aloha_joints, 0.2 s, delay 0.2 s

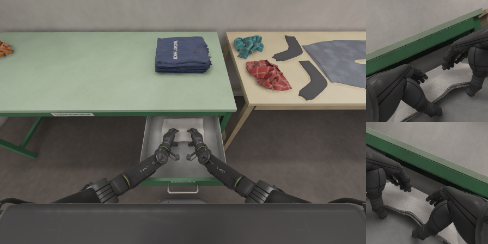R joints 12 11 -50 57 -98 -20 147, 501 -36 646, 43 38 -82, 88 1 47, 69, tips 13 -1 104, 18 80 106, 3 80 106, -11 81 102, -23 80 90. L joints 14 13 -55 57 -92 -22 146, 500 37 646, 43 -38 -82, -89 0 -47, 68, tips 13 1 105, 17 -81 106, 3 -80 106, -10 -81 102, -23 -80 90. Torso joints 755. Base. Head 0 57. Camera 120 0 1411, 54 0 -84, 0 -100 0
[0.243, 0.225, -0.954, 0.994, -1.604, -0.387, 2.544, 0.85, 0.013, 0.001, 0.105, 0.017, -0.081, 0.106, 0.003, -0.080, 0.106, -0.010, -0.081, 0.102, -0.023, -0.080, 0.090, 0.213, 0.197, -0.868, 0.987, -1.716, -0.343, 2.573, 0.85, 0.013, -0.001, 0.104, 0.018, 0.080, 0.106, 0.003, 0.080, 0.106, -0.011, 0.081, 0.102, -0.023, 0.080, 0.090, 0.755, 0.000, 0.000, 0.000, 0.000, 0.999]

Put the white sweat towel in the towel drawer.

[0.296, 0.202, -0.985, 0.917, -1.647, -0.393, 2.628, 0.89, 0.011, 0.004, 0.104, 0.017, -0.080, 0.106, 0.003, -0.080, 0.106, -0.010, -0.081, 0.102, -0.023, -0.082, 0.090, 0.269, 0.181, -0.905, 0.914, -1.749, -0.353, 2.652, 0.88, 0.012, -0.004, 0.104, 0.018, 0.081, 0.106, 0.003, 0.080, 0.106, -0.011, 0.081, 0.102, -0.024, 0.081, 0.089, 0.754, 0.000, 0.000, 0.000, 0.000, 0.999]
